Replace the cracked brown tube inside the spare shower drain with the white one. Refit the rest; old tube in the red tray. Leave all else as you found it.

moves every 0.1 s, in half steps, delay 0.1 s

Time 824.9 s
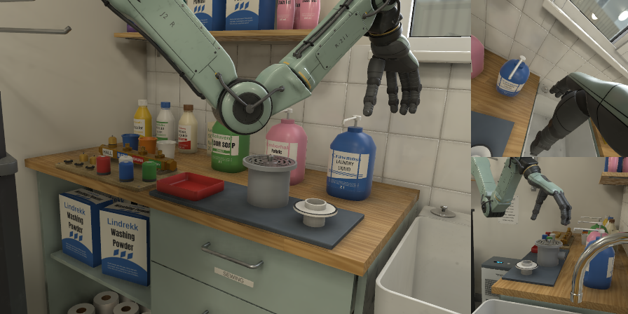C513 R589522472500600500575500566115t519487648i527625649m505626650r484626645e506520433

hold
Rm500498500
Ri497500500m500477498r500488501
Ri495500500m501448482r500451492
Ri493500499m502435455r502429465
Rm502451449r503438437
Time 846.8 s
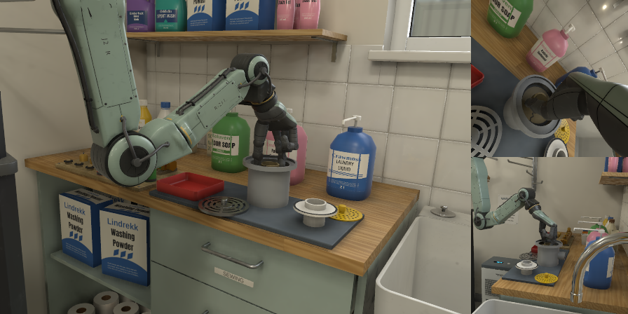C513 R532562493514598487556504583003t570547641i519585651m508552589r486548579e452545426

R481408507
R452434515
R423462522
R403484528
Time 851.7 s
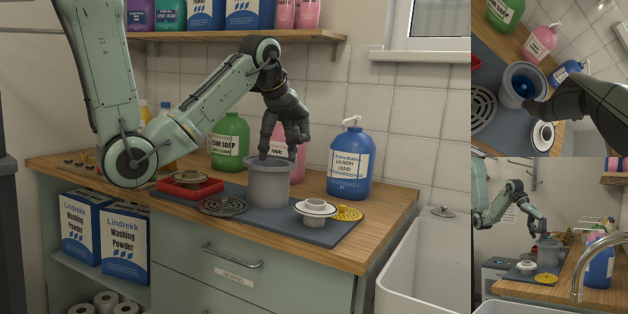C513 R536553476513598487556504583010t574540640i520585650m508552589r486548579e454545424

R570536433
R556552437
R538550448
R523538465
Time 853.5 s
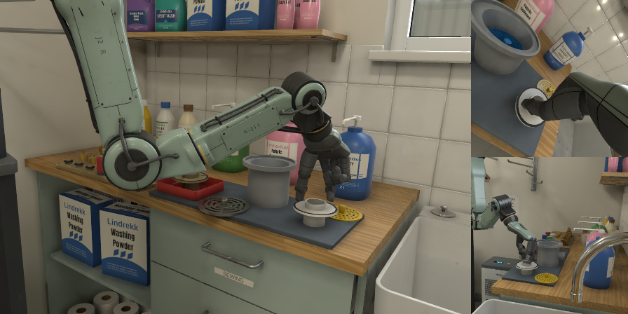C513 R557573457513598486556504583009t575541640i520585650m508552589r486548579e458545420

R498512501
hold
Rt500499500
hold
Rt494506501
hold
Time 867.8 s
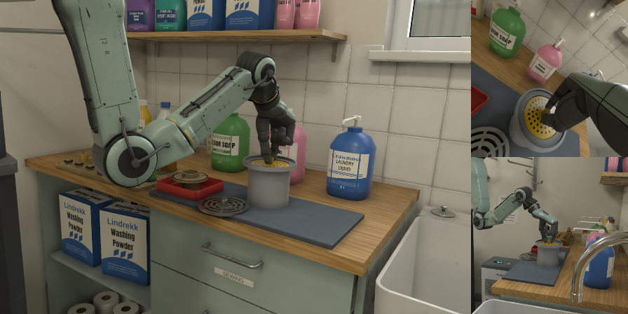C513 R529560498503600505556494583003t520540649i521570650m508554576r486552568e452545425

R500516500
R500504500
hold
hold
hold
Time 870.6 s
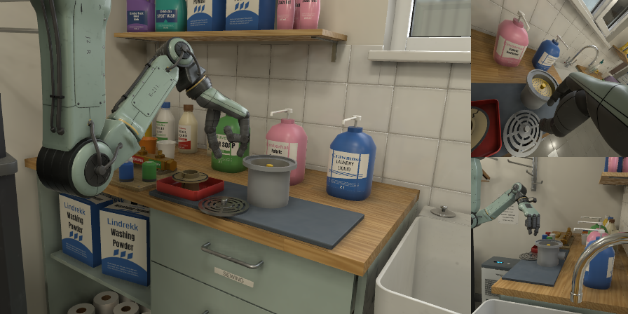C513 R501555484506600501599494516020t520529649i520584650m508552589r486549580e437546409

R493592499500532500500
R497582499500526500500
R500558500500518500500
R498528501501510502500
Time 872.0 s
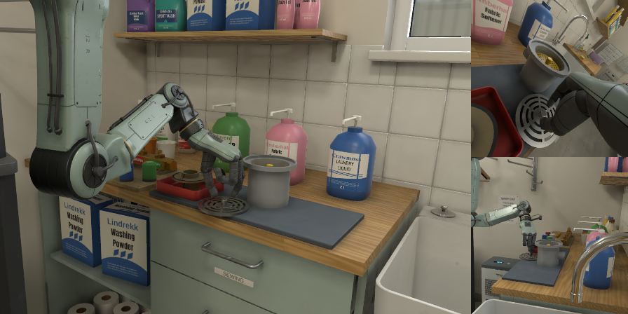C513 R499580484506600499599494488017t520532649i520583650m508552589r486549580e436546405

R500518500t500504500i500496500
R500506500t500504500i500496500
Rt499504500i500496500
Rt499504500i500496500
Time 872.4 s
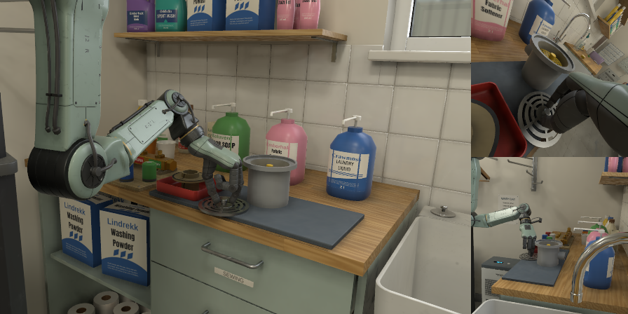C513 R499584484506600499599494488009t520537649i521578650m508552589r486549580e436546405

Rt500505500i501496500
Rt500499500i500496500
Ri500496500
Ri500496500
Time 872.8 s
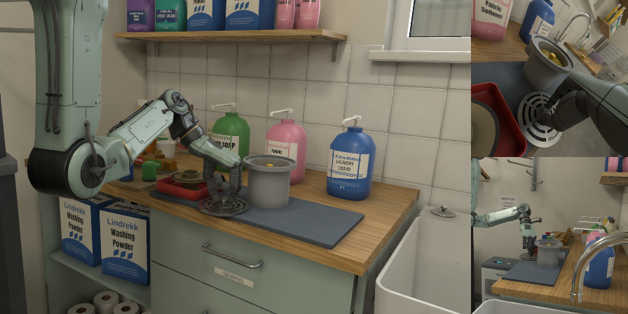C513 R499584484506600499599494488005t519539649i521573650m508552589r486549580e436546405

Rt501507499i501497499
Rt501514496i501491496m500500497r500500497
Rt502521494i503484494m500500496r500500496
Rt502520493i503483494
Rt502519494m500500496r500500496
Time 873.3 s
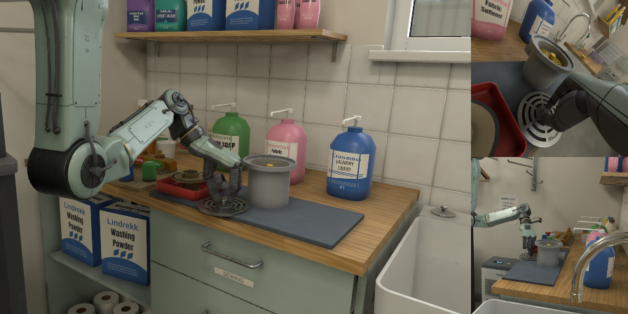C513 R499584484506600499599494488003t519541649i521572649m508553587r486549578e436546405

Rm500500496
Rr500500497
Rm500500496r500501497
hold
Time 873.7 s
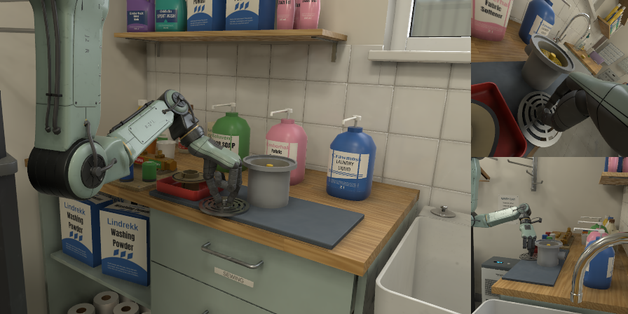C513 R499584484506600499599494488002t519541649i522572650m508553582r486549574e436546405

R500496500m500500496r500501497
R495476498500496500500
R489452494500492500500m500501497r500501497
R478428489500486500500
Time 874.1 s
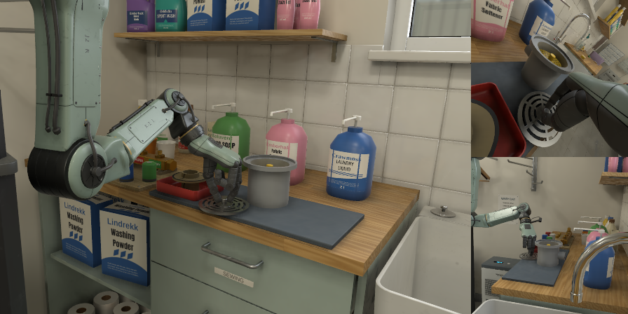C513 R499583484506600499599494488002t519541649i522572650m508553579r486550571e436546404

R473410487500478500500
R480414488500470500500m500501499r500501499
R491428495498466501500
R499436498498466501500
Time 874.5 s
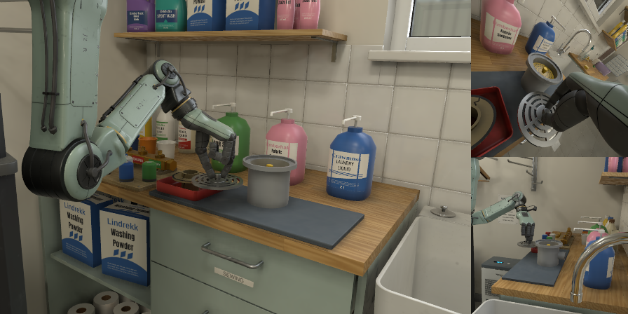C513 R494565481506600501600494505003t519541649i522572650m508554576r486551568e435545401

R503442501500466500500
R511452506500466500500
R522462511500466500500
R539474517500466500500
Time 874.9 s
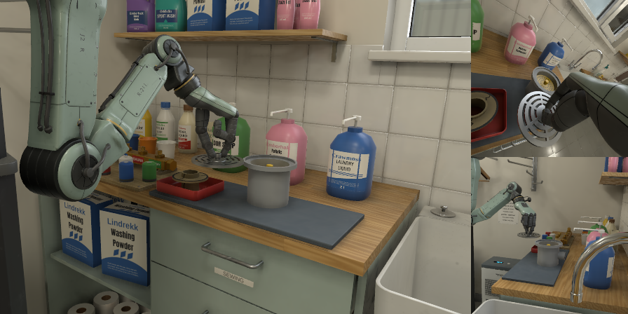C513 R495552482506600501595494531003t519541649i522572650m508555576r486551568e434546403

R553486524500468500500
R562496531500468500500
R566502532502466499500
R568502531502466499500
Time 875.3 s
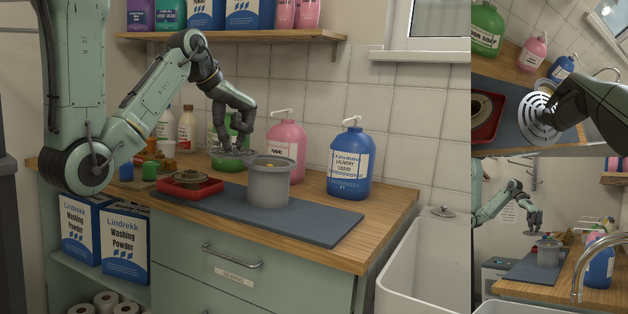C513 R505549487505600502584495554003t519541649i522572650m508555576r486551568e437547413

R566502532502466499500
R567502533502466499500
R566502532500468500500
R553506524500476500500
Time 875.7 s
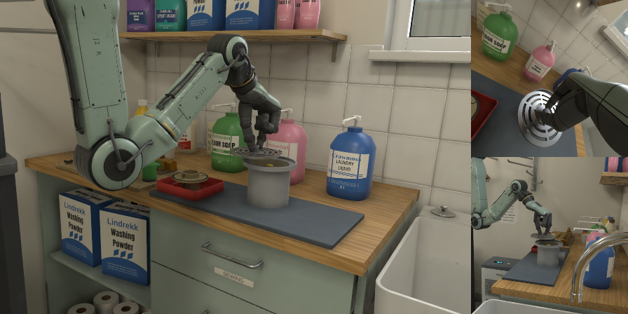C513 R520550494504600504566494574003t519541649i522572650m508555576r486551568e448546423

R532512515502484499500
R514508507
hold
Rt503518494
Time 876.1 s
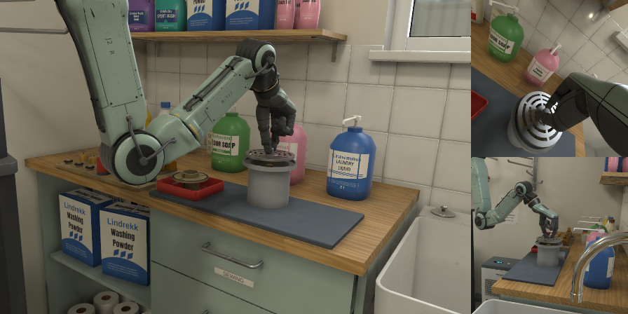C513 R529552498503600505556494583003t519541649i522572650m508555576r486551568e456545427

hold
hold
hold
hold
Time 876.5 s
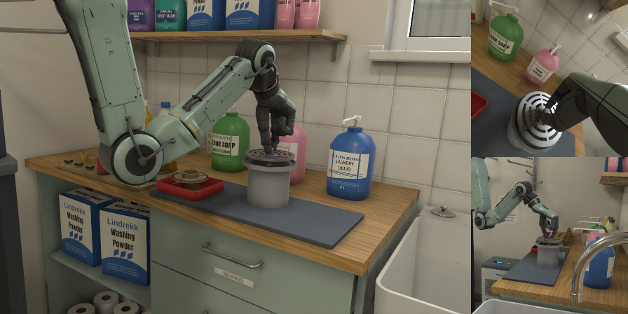C513 R529552498503600505556494583003t519541649i522572650m508555576r486551568e455545427

hold
hold
R499504498
R501510497
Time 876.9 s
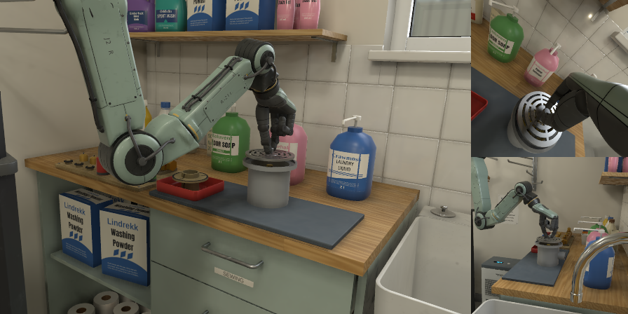C513 R529552498503600505556494583003t519541649i522572650m508555576r486551568e455545427

R501514497
R499514498
R500514500
R500512500
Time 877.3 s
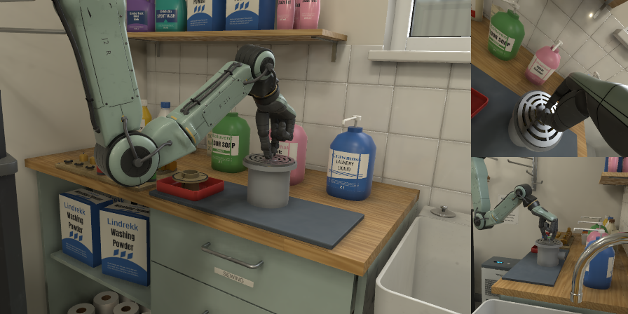C513 R529555498503600505556494583003t519541649i522572650m508555576r486551568e454545426

hold
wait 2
R500500500
Rt504519494
hold
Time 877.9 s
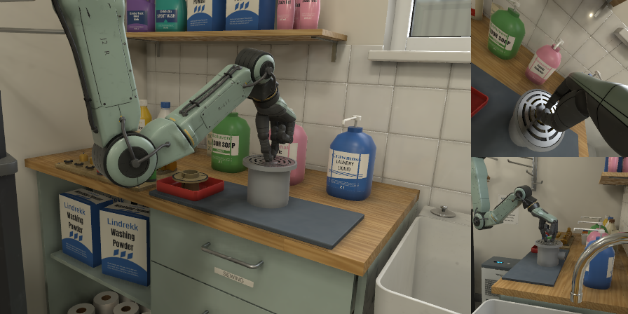C513 R529557498503600505556494582003t519541649i522572650m508555576r486551568e453545425

hold
R500502500t502509497i501491497
Rt499500500i500499500
Rt500499500i500501500
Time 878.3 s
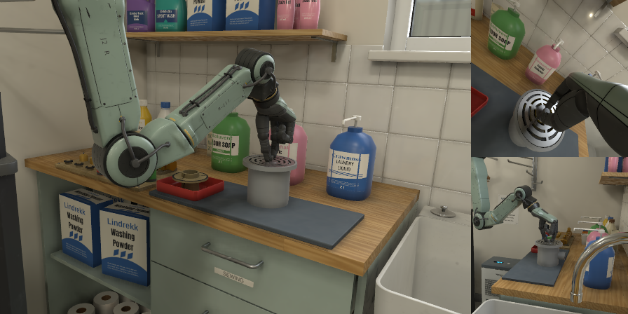C513 R529557498503600505556494582003t520541649i522572650m508555576r486551568e453545425

hold
R500500500t500499500i500501500
R500494500i500501500
R499476498t500495500i499505500m500500501r500500501
R497456493t500491500i498509500m500501504r500498505
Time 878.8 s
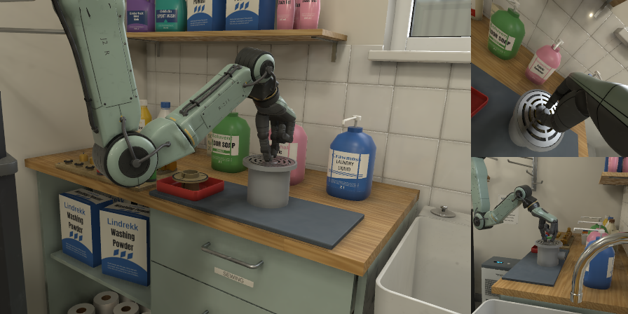C513 R529556498503600505556494582007t519539649i522574650m508555576r486551568e453545425

R491440471t500488500i498511500m500498508r500499506
R486432448t500488500i499512500m500498510r500499506
R482432434t500490500i499509500r500499506
R481438430498498501500m500500503r500499505
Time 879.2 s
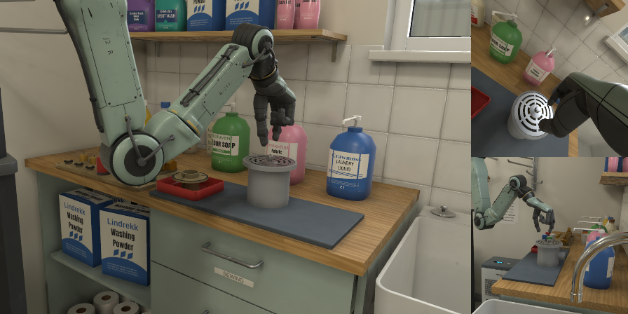C513 R527543490504600506556493582025t519526649i520587650m508553585r486550574e456545426

R484452444m500500503r500499504
R490468463
R495484483r500499502
R500496494m500500501
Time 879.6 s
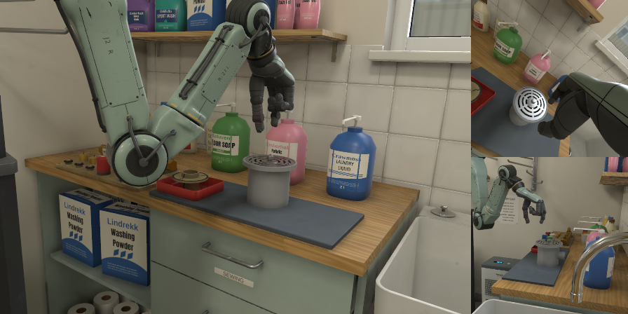C513 R524534479504600505556493583031t519521649i519591650m508552589r486549579e459544425

Rm500500501
hold
hold
hold
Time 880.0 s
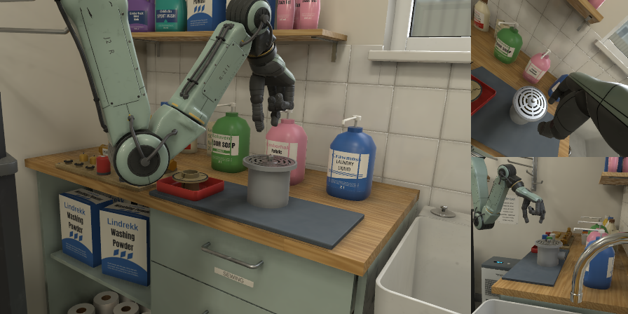C513 R524534479503600505556494583032t519521649i519591650m508552589r486548580e459544425

hold
hold
hold
hold
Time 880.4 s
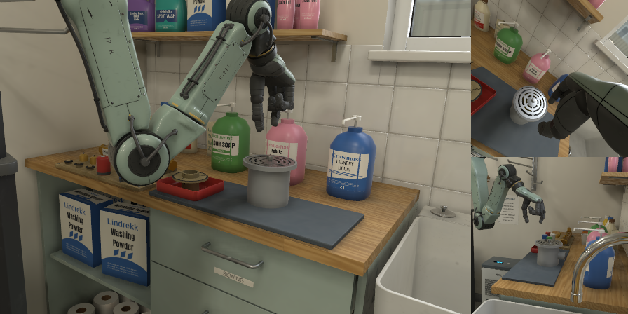C513 R524534479503600505556494583032t519521649i519591650m508552589r486548580e459544425

done
